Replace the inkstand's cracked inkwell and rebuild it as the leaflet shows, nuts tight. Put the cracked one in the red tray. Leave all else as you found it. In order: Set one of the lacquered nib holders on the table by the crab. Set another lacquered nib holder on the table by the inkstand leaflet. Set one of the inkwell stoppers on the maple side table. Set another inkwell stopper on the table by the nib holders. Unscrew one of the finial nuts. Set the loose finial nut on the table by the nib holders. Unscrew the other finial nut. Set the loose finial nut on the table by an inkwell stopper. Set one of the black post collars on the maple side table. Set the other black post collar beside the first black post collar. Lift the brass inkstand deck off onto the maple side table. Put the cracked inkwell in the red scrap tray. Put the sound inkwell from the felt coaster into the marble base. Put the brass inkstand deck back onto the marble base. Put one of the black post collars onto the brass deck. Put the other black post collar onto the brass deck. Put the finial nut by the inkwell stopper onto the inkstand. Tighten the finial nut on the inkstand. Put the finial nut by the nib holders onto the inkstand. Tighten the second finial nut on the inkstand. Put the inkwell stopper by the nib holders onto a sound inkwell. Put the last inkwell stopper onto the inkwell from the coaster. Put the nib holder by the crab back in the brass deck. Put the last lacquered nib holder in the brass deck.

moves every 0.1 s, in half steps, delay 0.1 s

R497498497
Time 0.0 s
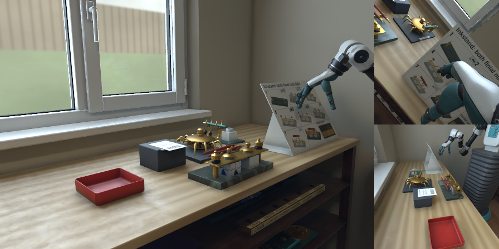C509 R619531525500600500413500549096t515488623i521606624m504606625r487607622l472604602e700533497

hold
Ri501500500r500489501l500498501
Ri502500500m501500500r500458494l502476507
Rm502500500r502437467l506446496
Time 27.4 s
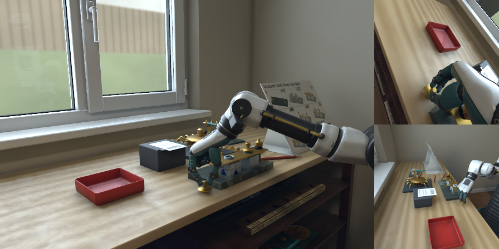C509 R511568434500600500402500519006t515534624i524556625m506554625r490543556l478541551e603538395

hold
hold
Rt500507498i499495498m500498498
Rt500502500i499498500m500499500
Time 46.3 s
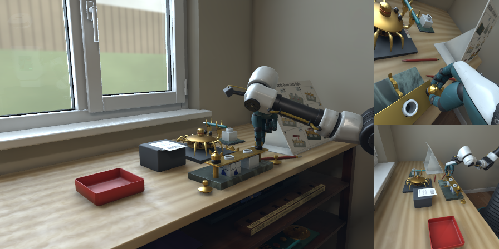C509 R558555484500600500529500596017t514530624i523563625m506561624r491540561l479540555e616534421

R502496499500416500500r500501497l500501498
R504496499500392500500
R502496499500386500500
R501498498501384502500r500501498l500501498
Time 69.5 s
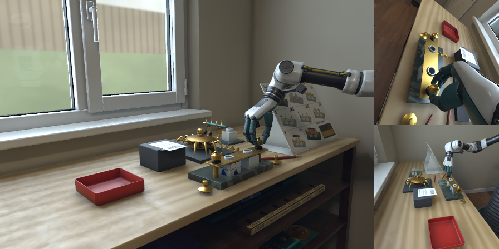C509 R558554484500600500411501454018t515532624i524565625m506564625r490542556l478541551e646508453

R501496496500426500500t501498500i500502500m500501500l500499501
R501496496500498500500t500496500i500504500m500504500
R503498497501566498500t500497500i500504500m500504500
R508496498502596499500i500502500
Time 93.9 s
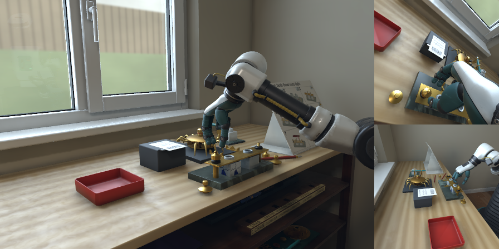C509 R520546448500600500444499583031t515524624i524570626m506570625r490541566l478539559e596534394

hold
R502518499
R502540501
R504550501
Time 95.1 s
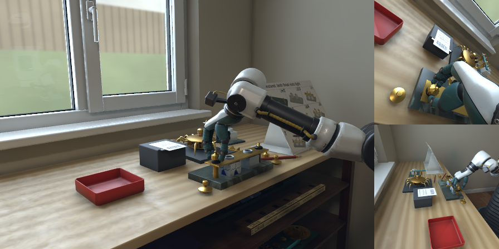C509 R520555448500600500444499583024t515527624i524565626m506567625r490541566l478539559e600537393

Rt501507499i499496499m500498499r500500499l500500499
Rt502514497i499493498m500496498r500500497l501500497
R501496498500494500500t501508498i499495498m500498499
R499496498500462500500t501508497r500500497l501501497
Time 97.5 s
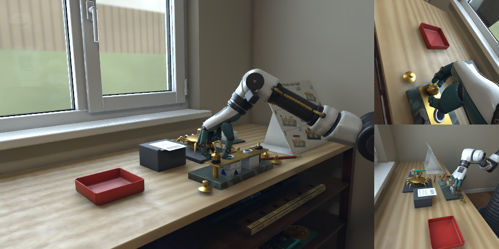C509 R520555449500600500402500518028t515526624i524570626m506568624r491541558l478541553e609535413

R501496498502612499500m500501501l501497503
R499498496501612498500r499501503l501498503
R499496496501610498500t501506500i500495500m500496500r500501503l500500504
R499496496501612498500m500495500
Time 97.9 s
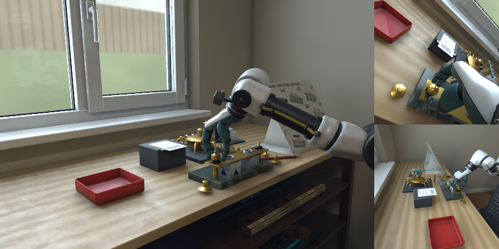C509 R520555449499600499441500581030t514524625i524570626m506569625r490540564l479538557e602537396

R499496496501612498500t500506500i500494500m500495500
R499496496502610499500t500503499i500499500m500500499
R499496498502596499500t501509497i499497498m500498498r500500499l500501499
R499494498501526498500t503518494i499493497m500495497r500500497l501500497
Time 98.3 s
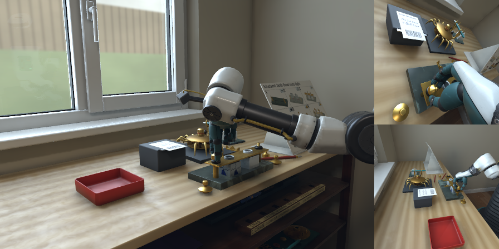C509 R520555448499600500513500599022t513527625i524564626m506565624r490541566l479539559e589530390

R500494500501448498500t504522493i499491497m500492497l501500497
R502494499501400498500i499492498m500494498r500500497l501500497
R502494501502388499500r500500497
R500494500502388499500r500500497l500500498
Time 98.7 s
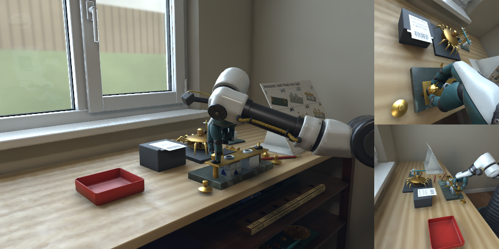C509 R520555448500600500480500598018t515530624i524563625m506562623r490540562l479539556e592532390

R500494500502388499500t501520493i498491497r500500497l500500498
R500494500500386500500l500500498
R500494500500388500500r500501497l500501498
R500494500502386499500
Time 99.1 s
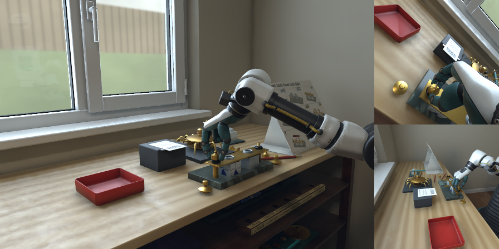C509 R520555448500600500418500558018t515530624i523564625m506562623r490540559l479539553e604538398

R499494498502386499500
R501494498500386500500t500519494i499490497m500494498r499501498l500501499
R501494498498386501500
R502496499498386501500
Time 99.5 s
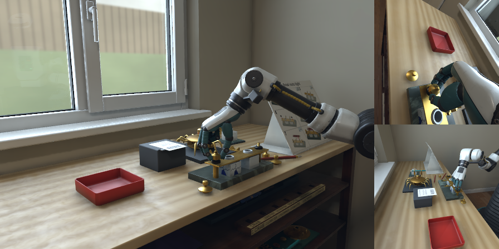C509 R520555448500600501401500486017t514531624i524564625m506563624r490542557l478541551e609534416

R501496498500386500500t501513496i499492498m500494498r500501500
R501494498500388500500t500505499i499497500m500498500
R501494498500402500500t500499500i500501500m500501500r500499500
R503494497498472501500t500497500i500503500m500503500r500499500
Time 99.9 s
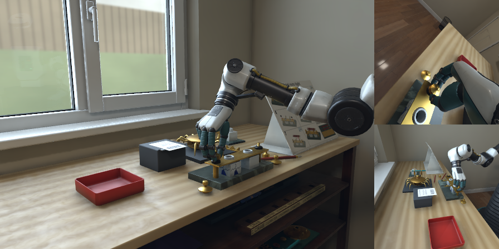C509 R520555449500600501437501422019t513530624i524565625m506564624r490542556l478541551e599522425

R503496497500550500500t500496500i500504500m500504500
R506496498500598500500i500503500m500503500
R501494498501610502500
R499496496501610502500i500499500
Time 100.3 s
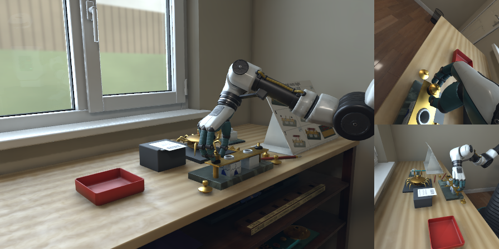C509 R520555449500600500416501446027t513526624i524569625m506568624r490541557l478541551e602525425

R498498494501610502500i500499500
R499496496501610502500t500499500m500499500l500500501
R499496498500610500500t501498500i500501500m500501500r500500503l500499504
R499496498500610500500m500501501r500499504l500499503
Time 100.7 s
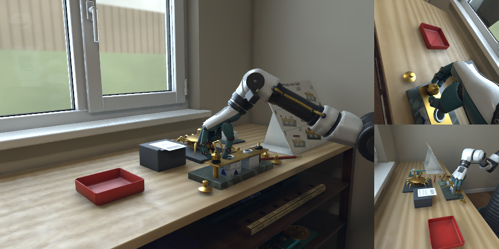C509 R520555449500600500402500518027t513526624i524568625m506568624r490541557l478541552e609535413

R499498496500612500500m500502501r500499507l501499505
R499498496502610499500i500501500l501499504
R499496496501610498500t501504500i500495500m500495500r500500505l501499504
R499496496501612498500m500495500
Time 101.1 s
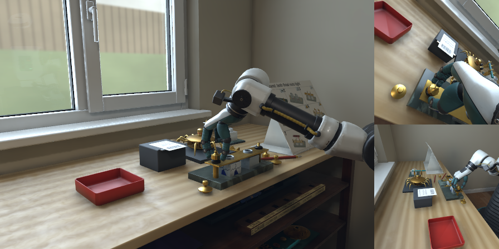C509 R520555449499600499441500581030t514524624i524569625m506569625r490540564l479539558e602537396

R499496496501612498500t500504500i500495500m500495500
R499496496501612498500t501500500i499500500m500499500
R499496498501604498500t501506499i499498499m500498499r500500499
R499494498501570498500t502514496i499494498m500495497r500500497l500500498
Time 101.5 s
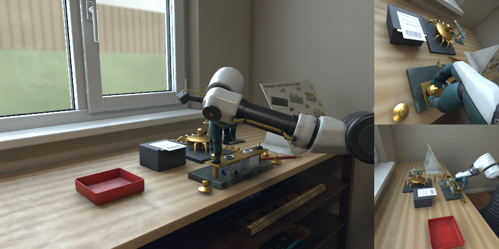C509 R520555448499600500513500599023t515526624i523564625m506564625r490540566l479539559e589530390

Rt502521493i499491497m500492496l501500497
R501494498500506500500r500500497
Rt504520494i499491497m499493497r500500497l501501497
R502494499r500500497
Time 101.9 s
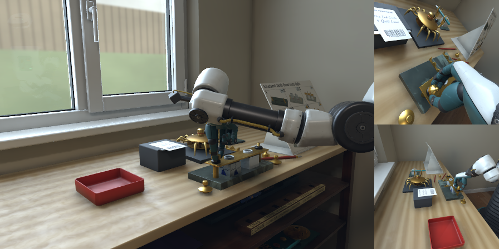C509 R520555448499600501534500594018t513529623i523563625m507562624r490540562l479539556e583525391

R502494499499476498500t504517495i499492498m499494498r500500497l500500498
R500494500499436498500t504516496i499493498m500495499r500501497l500500498
R502494499499404498500t503515496i499494498m500496499l500500498
R502494499500390500500t502514496m500497499r500501498l500501498
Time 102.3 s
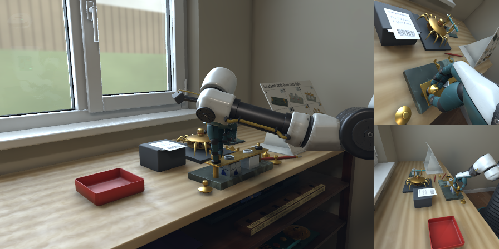C509 R520555448500600500509500600018t515529624i524562625m506561624r490541559l479540553e586528391

R502496499502388499500t500513496r500501498
R500496500502386499500l500501499
R499494498502386499500t498512497r499501499l500501499
R499494498500386500500t498511497m501498499r499501499
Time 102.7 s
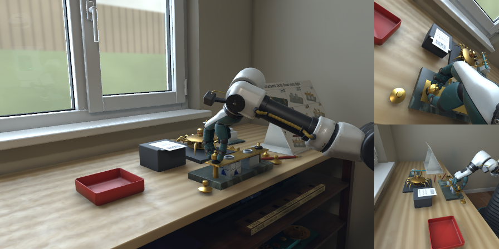C509 R520555448500600500438500578018t517529624i524563625m505561624r490542557l479541551e599536393

R501496498500386500500
R501496498500386500500r500501499
R501496498500386500500
R501496498500386500500t499510497i498493498m500496499
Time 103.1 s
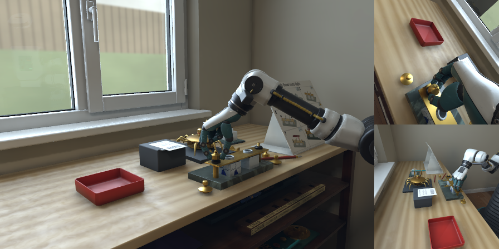C509 R520555449500600500401500515018t516530624i524564625m506562624r490543556l478541551e608537409

R501496498500386500500
R503496497500386500500
R504494499498388501500t500505499i500496499m500498499
R504494499498388501500t501500500i501500500m500499500
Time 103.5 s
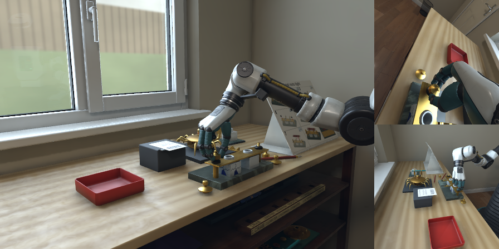C509 R520555448500600501418501442018t515530624i523564625m506563625r490543556l478541551e605528423

Rt500498500i500502500m500502500
R503496497500510500500t500495500i500504500m500503500
R503496497500578500500i500503500
R503496497500606500500t500498500
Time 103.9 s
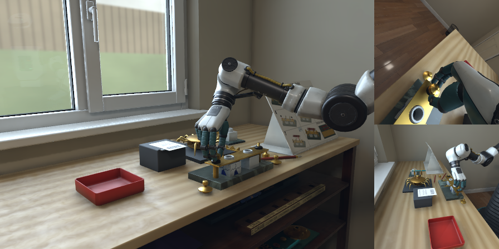C509 R520555449500600501434501425025t515527624i524568625m506566625r490543556l478541551e596520426

R501494498499610502500m500501499
R499496496499610502500
R499498496501610502500
R499498496500610500500m500501500r500499501l500500501
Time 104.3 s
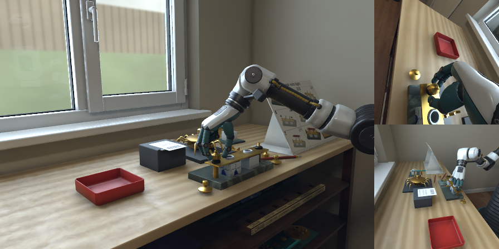C509 R520555449500600500400500490028t515525624i524569625m506568624r490543556l478541551e609532419

R499496496500610500500t500499500m500501501r500498504l500499503
R499496496500612500500i499501500m500501501
R501498496501612498500m500501501r500499506l501498505
R499498496501612498500r500499505l500500503
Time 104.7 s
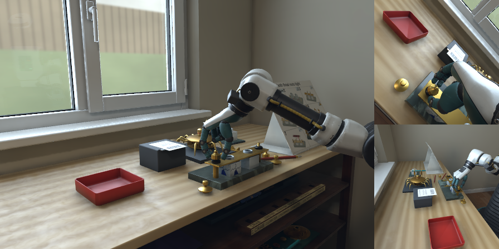C509 R520555449499600499421499561029t515525624i524569625m506569625r490541560l478540554e606538402

R499496496501610498500t500503500i500496500m500496500r500499506l501499505
R499496496499612498500t500503501m500495500
R499496496499610498500t500503501i500496500m500495500r500500502
R499496496499610498500t500499500m500499500
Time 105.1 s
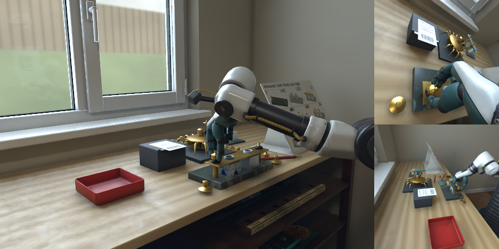C509 R520555449499600499485500599024t515526624i524566625m506565625r490540566l479539559e594534391

R499496498501566498500t501504499m500499500r500500499
R499496498501486498500t501509498i500498499m500498499r500500497l500500498
R501498498501420498500t501513497i499496499m500496498l501500497
R505496497500392500500r500500497
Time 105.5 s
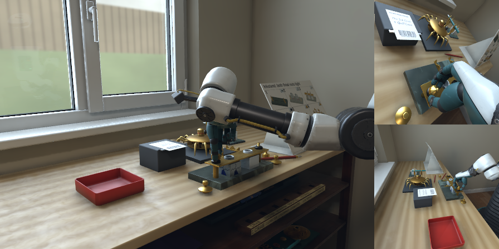C509 R520555448500600500507500600021t515528624i523564625m506563625r490540564l479539558e587528391

R504494499500390500500t500512497i500495499m500495498r500500497l501501497
R502496501502388499500t498511497r500500497
R502496499502388499500r500500497l500500498
R502496499502386499500r500500497l500500498
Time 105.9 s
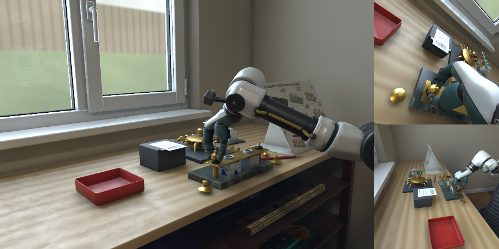C509 R520555448500600500438500579018t517529624i524563625m507562624r490540561l479540555e599536393

R502496499500386500500l500500498
R502496499500386500500
R502496499500388500500t497510497r500501498l500501498
R502496499500388500500
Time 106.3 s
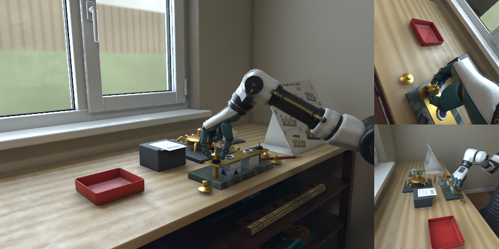C509 R520555448500600501401500514018t517530624i524564625m507563624r490540558l479540553e608537409

R502496499500386500500
R502496499500386500500i498494498r499501499l500501499
R502496499498388501500t499505499i499497499m500497499r500501500
R502494499498388499500t501500500i501500500m500499500r500500501l500500501
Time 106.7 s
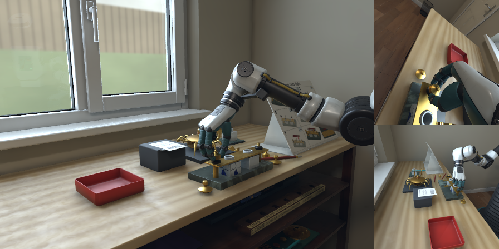C509 R520555448500600501419501442018t516530624i524564625m507563624r490541557l478541551e605528423

R502494499498434501500t500498500i501502500m500502500r500499501l500499501
R503496497500512500500t500496500i500504500m500504500
R506496498500578500500
R505494497500604500500
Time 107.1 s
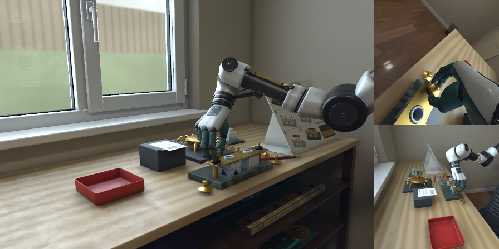C509 R520555449500600501434501425025t516527624i524567625m507567625r490540558l478540552e596520426

R501494496499610502500
R498498494499612502500
R497498497500612500500t500499500r500500501l501500501
R499496496500610500500m500501500r500500503
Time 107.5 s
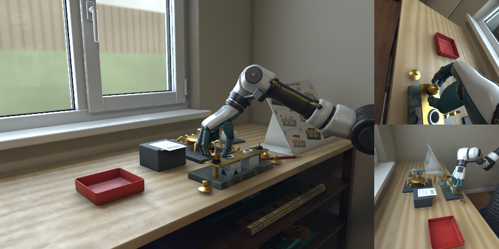C509 R520555449500600500400500490027t516526624i524569625m507568625r490540558l478540552e609532419

R499496496500610500500t499498500i500501500r500499504l501499505
R501498498500612500500r500501505
R499498498501612498500r500500504
R499498496501612498500r500501503l500500502
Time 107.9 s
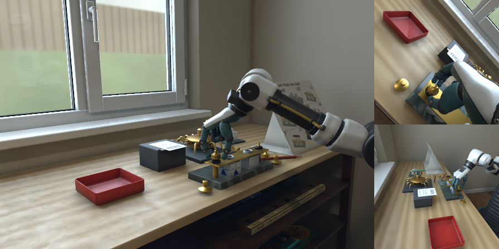C509 R520555449499600499421500561030t515524624i524570625m507569625r490540563l479539557e606538402

R499496496501610498500t500504500i499496500m500496500r500500503l500500503
R499496496501610498500
R499496496499610498500i500496500m500496500
R499496496499612498500t500498500i500496500m500496500
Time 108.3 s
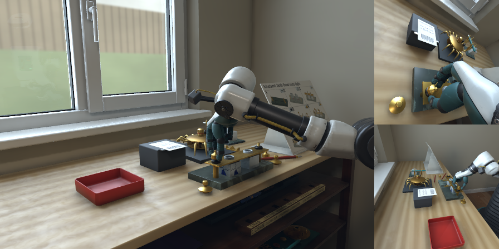C509 R520555449499600500485500599025t515526624i523566625m507566625r490540566l479539560e594533391

R499496498501566498500t501502500i500499500m499500500r500500499
R499496496501486498500t501507499i500499499m500499499r500500498l500500498
R503498495499418498500t501512498i499497499m500497499r500500497
R505496497499392498500t501512497m500496499r500500497l501500497
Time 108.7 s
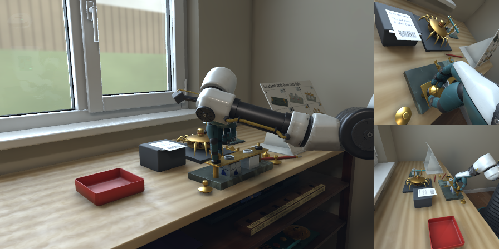C509 R519555448499600500508500600021t515528624i524564625m506564624r490540565l479539559e587528391

R504494499502388499500t500511497i499495499m500495499r500500497
R502496501502388499500t498511497m500495498r500500497l501501498
R502496499502388499500i500494498r500500497l500500498
R502496499500388500500r500500497l500500498
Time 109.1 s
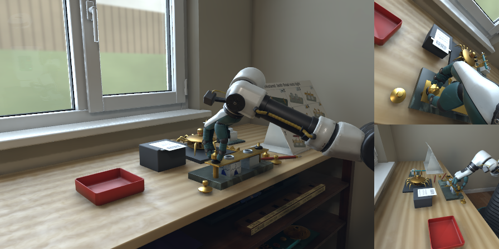C509 R520555448500600500438500578019t517529624i523564625m506563624r490540561l479540556e599536393

R502496499500388500500r500500497l500500498
R502494499500388500500
R502496499500386500500r499501498l500501498
R502496499500386500500
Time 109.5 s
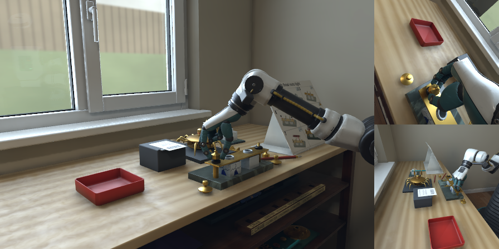C509 R520555448500600501401500514018t516530624i524564625m507563625r491540558l479540553e608537409

R502496499500388500500
R502494499498388499500t498509498m499494498r500501499l500501499
R502494499498388499500t499505499i499497499m500497499
R502496499498390501500t501500500i500499500m501500500r500500501l500500501
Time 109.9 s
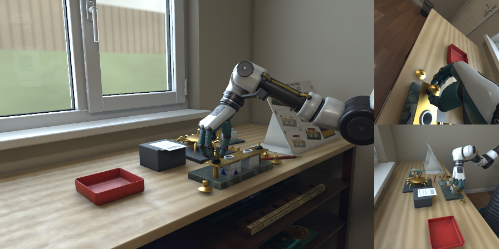C509 R520555448500600501419501442018t516530624i524564625m506564625r490541557l478541552e605527423

R502494499498412501500t501498500i500502500m501502500r500499501l500499501
R503494497498450501500t500496500i500503500m500503500
hold
hold
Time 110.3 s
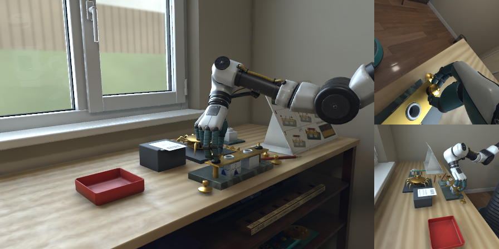C509 R520555448500600500456500410024t516527624i524567625m507567625r490540558l478541553e591516426

Rm500501500
hold
hold
R499496498502542499500m500501500r500500501l501500501
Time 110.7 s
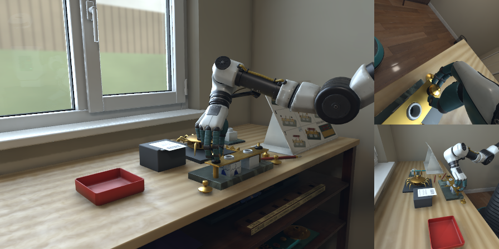C509 R520555448500600500456500410027t516526624i524567625m507568625r490540558l478541553e591516426

R499496498502582499500t499499500i500501500r500500503l501498503
R503496497500608500500t499498500i500502500m500501500r500499504
R501494496499610502500m500501500l501498503
R501496496499610502500r500501504l500500502
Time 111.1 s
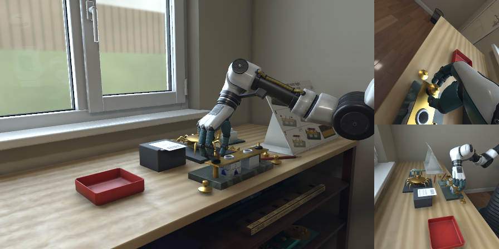C509 R520554449500600501416501445029t516525624i524569625m507569625r490539561l479539555e602525425

R499498496501610502500r500501504l500500502
R499498496500612500500
R499498496500610500500r500500502l500500502
R501498498500610500500
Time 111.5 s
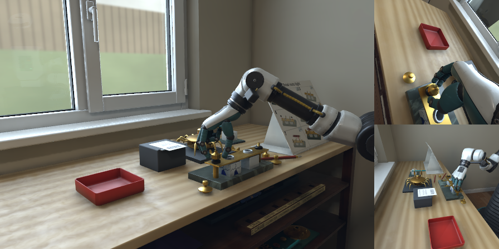C509 R520554448500600500402500518030t515524624i524569625m507570625r490540565l479538558e609535413

R501498498502612499500
R501498498501612498500
R499496496501610498500t500504501i500497501m500496501
R499496496501612498500
